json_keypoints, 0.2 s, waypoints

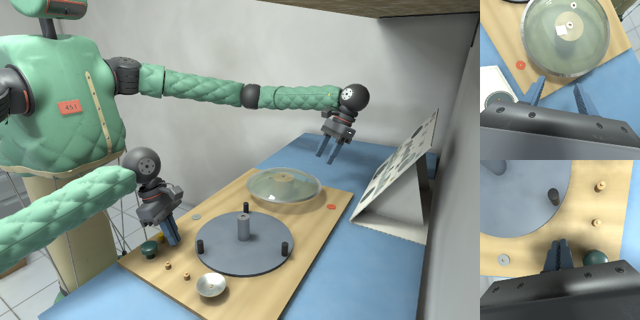R 653 -125 854, 29 6 -95, 20 -98 0, 4. L 886 358 950, -29 -31 -91, -73 69 0, 57. Base. Camera 1123 -537 1325, -49 78 -39, 85 53 -3
{"right": {"points": [618.1, -131.4, 968.1, 651.0, -112.8, 853.6, 655.8, -136.3, 853.7]}, "left": {"points": [920.4, 395.1, 1058.3, 857.6, 384.4, 949.6, 913.6, 331.6, 949.6]}, "base": [0.0, 0.0, 0.000]}

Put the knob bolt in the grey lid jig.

{"right": {"points": [618.2, -131.8, 982.7, 651.7, -114.9, 868.3, 655.7, -134.5, 868.3]}, "left": {"points": [920.5, 395.0, 1058.2, 857.7, 384.3, 949.5, 913.7, 331.5, 949.6]}, "base": [-0.1, 0.1, 0.000]}
